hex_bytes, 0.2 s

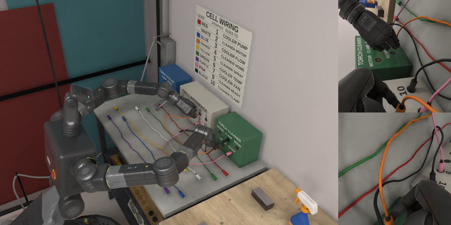R 244 1164 1299, 74 66 12, -46 38 80, 2, tips 13 34 125, 16 58 126, 7 45 62, -10 43 56, -22 42 51. L 135 1099 1490, 62 71 35, -49 0 87, 3, tips 15 -33 124, 16 -57 126, 7 -45 62, -10 -44 55, -22 -42 51. Base. Camera 1215, 0 59 81, 100 0 0

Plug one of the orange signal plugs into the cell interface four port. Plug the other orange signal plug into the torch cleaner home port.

7E28088038077F5800FFF8008008008008008008008008008008008008008008007F57FE812800800800FFF800800800800800800800800800800800800800800800800800800
